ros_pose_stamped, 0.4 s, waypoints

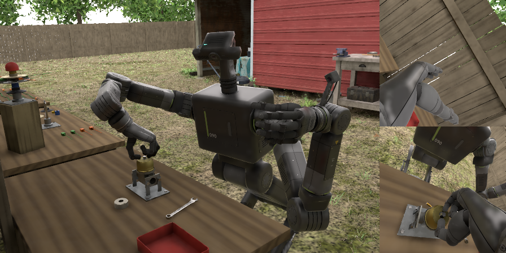R 445 -42 970, 0 -1 -100, -91 42 -1, 8, tips 17 30 106, 17 64 108, 6 43 74, -10 40 66, -21 39 60. L 450 396 1195, 65 -75 16, -76 -65 1, 96, tips 15 12 123, 21 -106 124, 4 -106 125, -13 -107 122, -28 -104 102. Base. Camera 1068 800 1378, -68 -68 -28, -70 71 -4
right_pose: {position: {x: 0.4448, y: -0.0424, z: 0.9696}, orientation: {x: 0.539, y: -0.843, z: 0.006, w: 0.002}}
right_gripper: {position: 0.0085}
right_thumb: {thumb_x: 0.0172, thumb_y: 0.0301, thumb_z: 0.1063}
right_index: {index_x: 0.0175, index_y: 0.0641, index_z: 0.1084}
right_middle: {middle_x: 0.0059, middle_y: 0.0431, middle_z: 0.0742}
right_ring: {ring_x: -0.0097, ring_y: 0.0401, ring_z: 0.0659}
right_little: {little_x: -0.0210, little_y: 0.0388, little_z: 0.0598}
left_pose: {position: {x: 0.4499, y: 0.3963, z: 1.1946}, orientation: {x: 0.590, y: -0.266, z: 0.692, w: 0.320}}
left_gripper: {position: 0.0960}
left_thumb: {thumb_x: 0.0150, thumb_y: 0.0120, thumb_z: 0.1231}
left_index: {index_x: 0.0211, index_y: -0.1056, index_z: 0.1242}
left_middle: {middle_x: 0.0040, middle_y: -0.1062, middle_z: 0.1253}
left_ring: {ring_x: -0.0126, ring_y: -0.1069, ring_z: 0.1215}
left_little: {little_x: -0.0282, little_y: -0.1044, little_z: 0.1022}
base: {forward: 0.0000, left: 0.0000, turn_left: 0.000}

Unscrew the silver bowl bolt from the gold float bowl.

right_pose: {position: {x: 0.4460, y: -0.0441, z: 0.9700}, orientation: {x: 0.100, y: -0.995, z: 0.006, w: 0.000}}
right_thumb: {thumb_x: 0.0169, thumb_y: 0.0303, thumb_z: 0.1062}
right_index: {index_x: 0.0173, index_y: 0.0634, index_z: 0.1081}
right_middle: {middle_x: 0.0057, middle_y: 0.0434, middle_z: 0.0738}
right_ring: {ring_x: -0.0098, ring_y: 0.0401, ring_z: 0.0655}
right_little: {little_x: -0.0216, little_y: 0.0387, little_z: 0.0598}
left_pose: {position: {x: 0.4500, y: 0.3965, z: 1.1945}, orientation: {x: 0.590, y: -0.266, z: 0.692, w: 0.319}}
base: {forward: -0.0001, left: 0.0000, turn_left: 0.000}
